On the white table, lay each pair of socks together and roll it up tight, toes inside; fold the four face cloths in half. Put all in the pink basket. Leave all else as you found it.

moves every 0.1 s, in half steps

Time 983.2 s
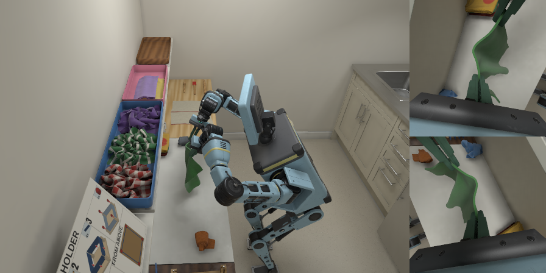C538 R482758573452579461412455517003e526745664 L483757542449584519586549517003e526732459

hold
hold
hold
hold
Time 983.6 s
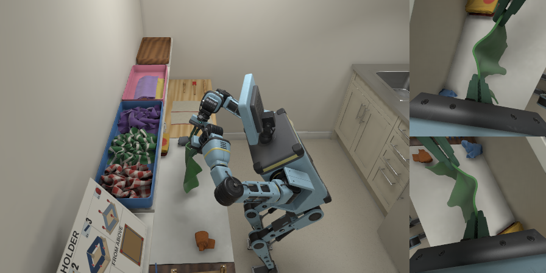C538 R482758573452579461412455517003e526745664 L483757542449584519586549517003e526732459

hold
hold
hold
hold
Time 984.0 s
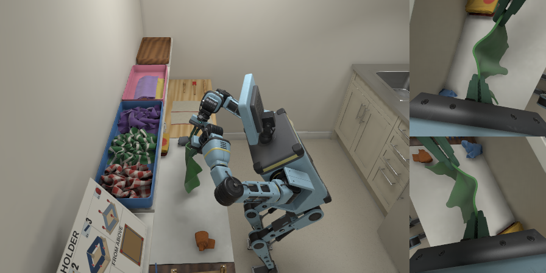C538 R482758573452579461412455517003e526745664 L483757542449584519586549517003e526732459

hold
hold
hold
hold
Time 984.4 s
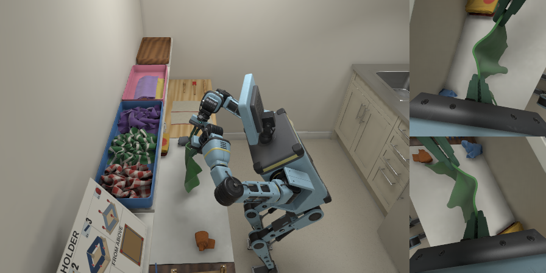C538 R482758573452579461412455517003e526745664 L483757542449584519586549517003e526732459

hold
hold
hold
hold
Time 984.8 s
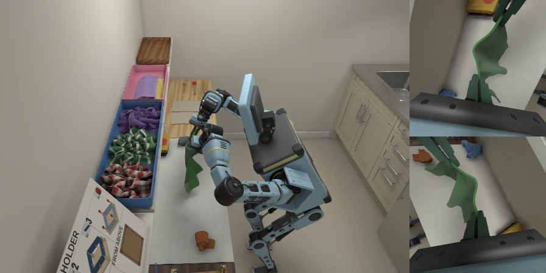C538 R482758573452579461412455517003e526745664 L483757542449584519586549517003e526732459

hold
hold
hold
hold
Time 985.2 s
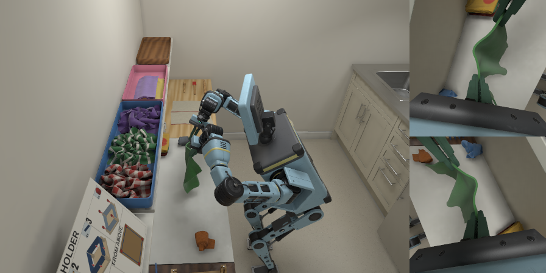C538 R482758573452579461412455517003e526745664 L483757542449584519586549517003e526732459

hold
hold
hold
hold
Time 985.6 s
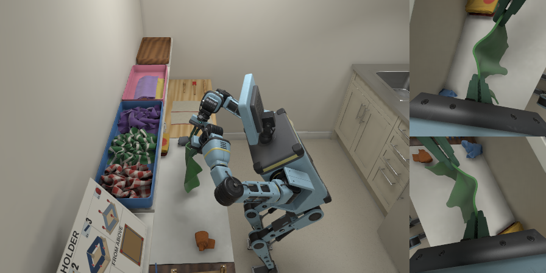C538 R482758573452579461412455517003e526745664 L483757542449584519586549517003e526732459

hold
hold
hold
hold
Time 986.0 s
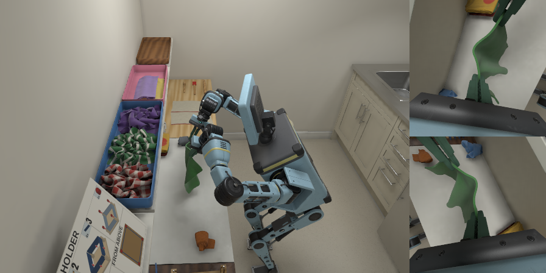C538 R482758573452579461412455517003e526745664 L483757542449584519586549517003e526732459

hold
hold
hold
hold
hold
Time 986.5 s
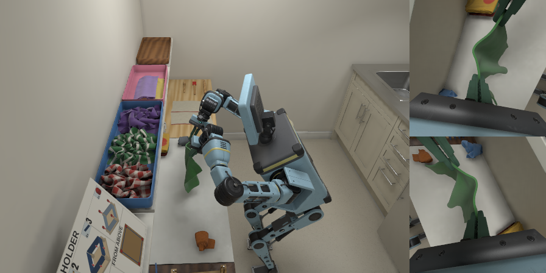C538 R482758573452579461412455517003e526745664 L483757542449584519586549517003e526732459

R491502500502502505500 L489504499497500505500
R479506500502504513500e502496501 L480508499497500510500
R470510502502506517500 L472512497496498516500
R464512503503510520500 L464514495496496520500e500500500
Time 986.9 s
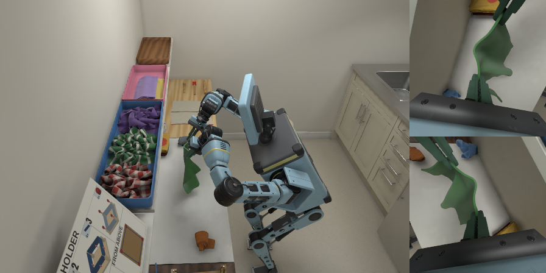C538 R478759573445575463417448519003e526745664 L479759542443580516582555516003e526733459

R461514504503510520500 L462514495495496522500e499500502
R460514503502510522500 L462514495495496522500e498502504
R459514505502510522500 L461514497495496522500
R460512503504508522500 L461514497495496522500
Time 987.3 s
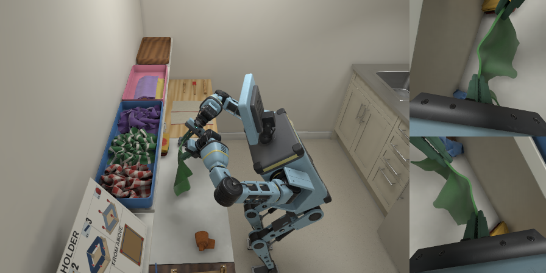C538 R469762574432566469427436524003e525747663 L471762541430571511571568517003e526734460

R461512502503508520500 L463514496494496520500
R462514503504508518500 L463514496495496518500
R463514501503506515500 L462514498496498516500
R464514499503506515500 L464516499496498516500
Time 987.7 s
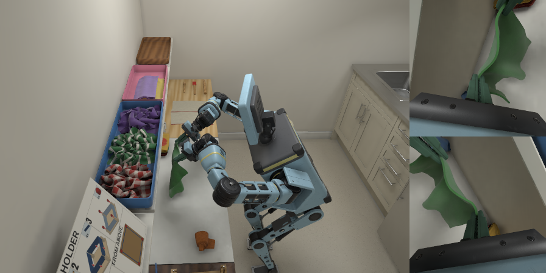C538 R461765574422557474438426525003e523750662 L463765540421561507561578515003e524736461

R468516501501506514500 L467516498497498514500
R473520499502504513500 L471518498497498514500
R485524499 L482522499
R496528500502500501500 L496528500499500502500
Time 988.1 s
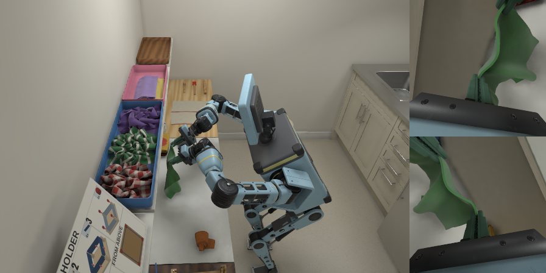C538 R455769573417550477445421526003e522754660 L457769540416554504554583514003e522740463

R508532502500500496500e503506504 L507532499499500497500e499506497
R515534501499498493500 L513534500499500493500
R521532500500496491500 L518532501500502491500
R522534501501496489500 L522534501499502488500
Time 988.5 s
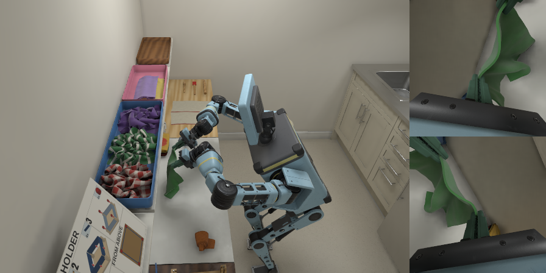C538 R458776574419554476441423525003e522756661 L459776540418557504557581514003e522742462

R524534502502496488500 L525536500500502487500
R527534501500496487500 L527534501500500487500
R527532501499496488500 L527532501500500487500
R527532501501496489500 L527532501499502488500
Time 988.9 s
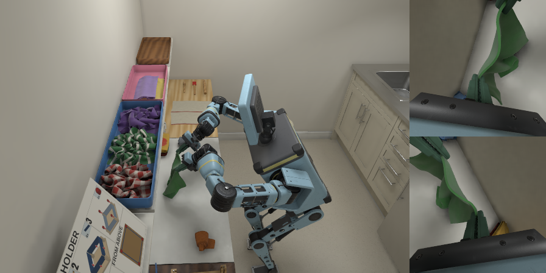C538 R463783574425561474434429523003e523758663 L465783540424565505565575514003e522744461

R527530501503496490500 L527532501501502489500
R527530501502496492500 L529530502500502491500
R530530500502498492500 L530528500500502491500
R530528500502498492500e504502505 L531528501500500491500e502504496
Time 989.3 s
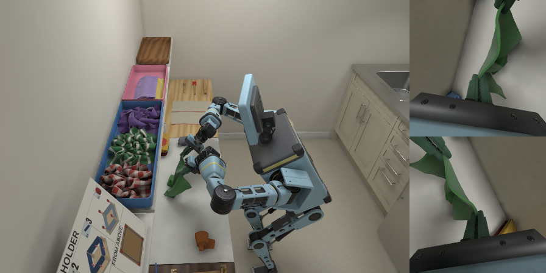C538 R469790574430566474429433520003e524760665 L471790540429570507570570513003e521747460

R530528500502498492500e504498505 L530528500500500491500
R529526502502498492500e505502507 L530528503499502493500
R529528502502496492500 L529530502500502491500
R529528502502496492500 L530528500500502491500
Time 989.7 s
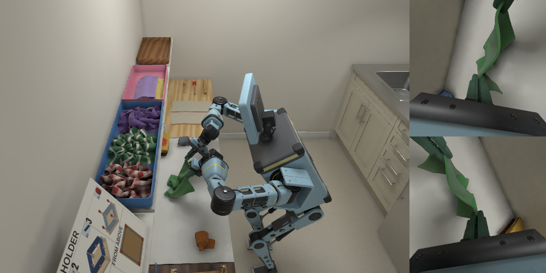C538 R475796575434570473425436518003e525761666 L477796541433574507574566512003e521749460

R531528501502498492500 L530528500500500491500
R531528501503498490500 L531528501500500491500
R531528501503496490500 L533528502500502491500
R531528501503496490500 L531526501500502491500
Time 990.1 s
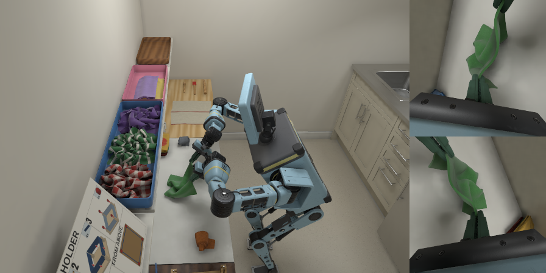C538 R482802575439575473421441515003e526763667 L484802541438578508578561512003e521752459

R531526501503496490500 L531526501500500491500
R531526501503498490500 L531526501500500491500
R531528501503498490500 L533528502500502491500
R531526501503496490500 L531526501500502491500
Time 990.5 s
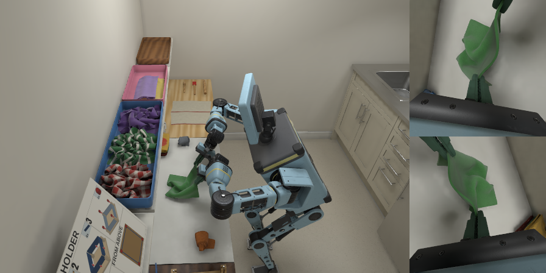C538 R489808575445580474416446512003e526765667 L491808541443582509582556512003e520755459

R524520502502496492500 L525520500500502491500
R515512501501498494500 L516514500
R507508499
L502502501
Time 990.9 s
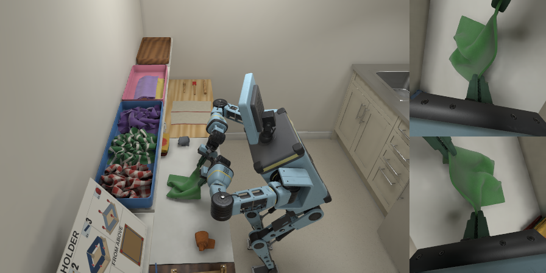C538 R493811575450582474414450510003e527766667 L494811541446584509584553511003e520757459

hold
hold
hold
hold
